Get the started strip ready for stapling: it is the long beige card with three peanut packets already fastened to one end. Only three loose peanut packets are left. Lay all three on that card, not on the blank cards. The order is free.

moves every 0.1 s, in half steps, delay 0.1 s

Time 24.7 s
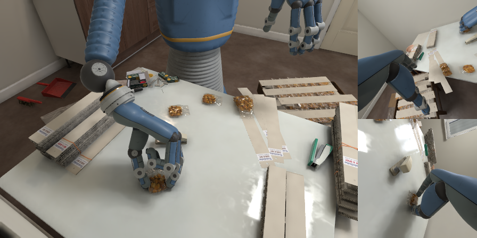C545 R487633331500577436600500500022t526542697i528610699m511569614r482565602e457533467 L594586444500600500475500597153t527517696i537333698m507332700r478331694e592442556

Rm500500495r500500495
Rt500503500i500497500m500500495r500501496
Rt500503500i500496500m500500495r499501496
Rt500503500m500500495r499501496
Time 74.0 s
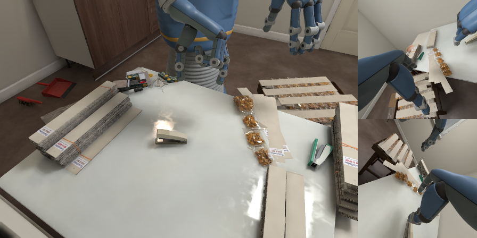C545 R520598403492590458598500482067t526511698i526637700m511570619r481565606e442463496 L594586444500600500475500597153t527517696i537333698m507332700r478331694e592442555

done
